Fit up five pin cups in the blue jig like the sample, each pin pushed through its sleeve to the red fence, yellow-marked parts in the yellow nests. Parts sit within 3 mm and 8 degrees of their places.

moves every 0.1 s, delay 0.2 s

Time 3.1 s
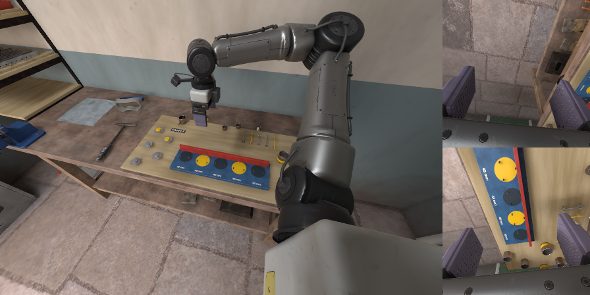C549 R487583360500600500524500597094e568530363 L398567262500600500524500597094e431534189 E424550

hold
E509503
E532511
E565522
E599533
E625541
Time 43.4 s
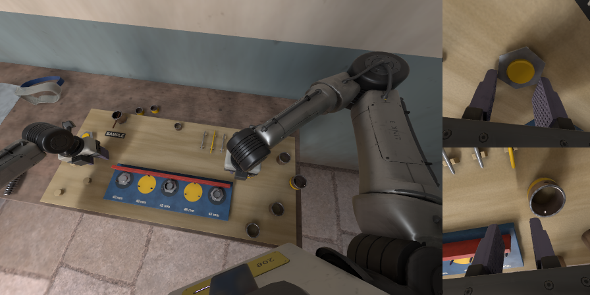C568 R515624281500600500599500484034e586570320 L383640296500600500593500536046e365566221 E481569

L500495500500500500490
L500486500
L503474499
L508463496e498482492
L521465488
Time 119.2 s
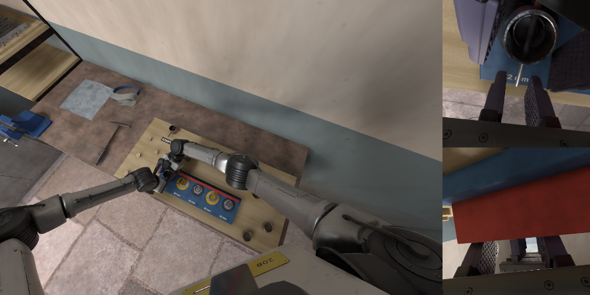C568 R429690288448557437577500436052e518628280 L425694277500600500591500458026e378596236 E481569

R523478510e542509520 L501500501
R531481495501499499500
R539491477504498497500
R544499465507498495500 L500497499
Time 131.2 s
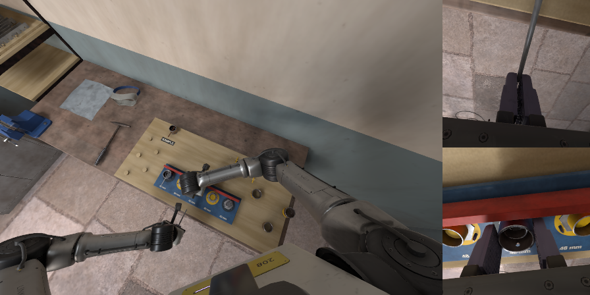C568 R470693273500600500594500465042e550636288 L450694228500600500591500458004e377611220 E481569

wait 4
R500500500500500500510
R500500500500500500507
hold
R500500500
hold
hold
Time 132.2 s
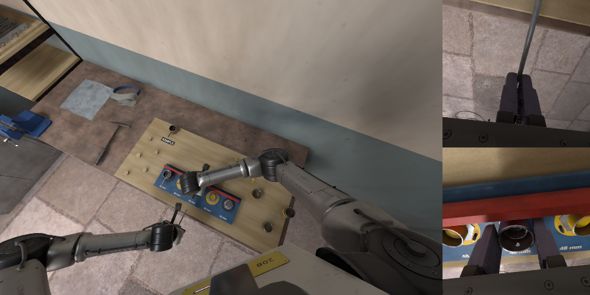C568 R470693273500600500594500465047e550636288 L450694228500600500591500458004e377611220 E481569

R500500500499500501500 L500500501
R499499499494501503500 L503500506
R499498498487503505500 L507500514
R500497497480505508500 L510500521
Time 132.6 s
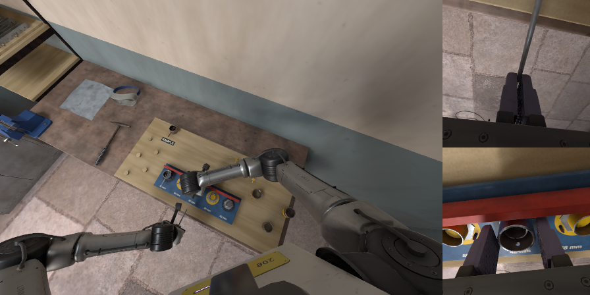C568 R470693272498600496593500464049e551637288 L450694229500600500591500458004e378611221 E481569

R499495496474506511500 L512500525
R498495496471507514500 L512500525
R497495497470507515500 L511500524
R498496497472507515500 L508500519
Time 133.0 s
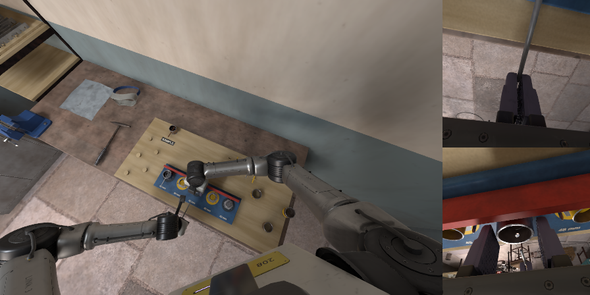C568 R469691271482591464590500457049e559640286 L455694238500600500591500458004e382612228 E481569

R498496497473506515500 L506500513
R498497498477506513500 L503500506
R498498499482505511500
R499498499490503506500
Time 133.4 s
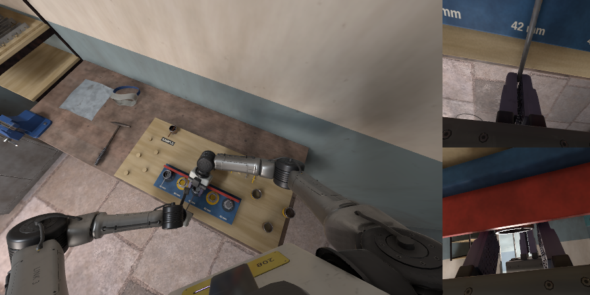C568 R468690270461566436586500449049e564644280 L457694244500600500591500458004e384612233 E481569

R500499499496501502500
hold
hold
R500500500500500500460 L501500501
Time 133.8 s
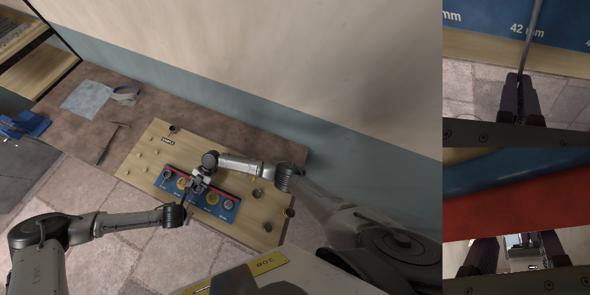C568 R468689270456557431584500446049e565646278 L457694244500600500591500458004e385612233 E481569

R500500500500500500460 L502500503e503498507
R500500500500500500460 L503500505e503498507
L502500505
R500501500 L502500504
R499502500500500500490 L502500504
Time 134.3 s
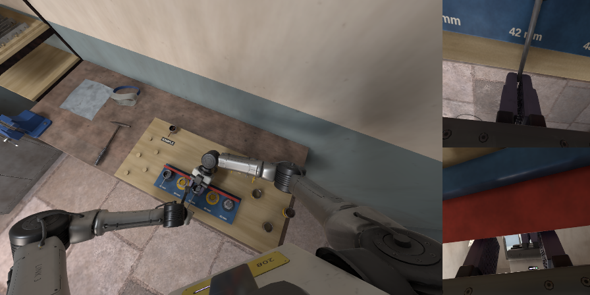C568 R468689270456557431584500446044e565646278 L458694246500600500591500458004e386612235 E481569

R500502500500500500490 L502500504
R500502500500500500490 L501500504
hold
L501499502
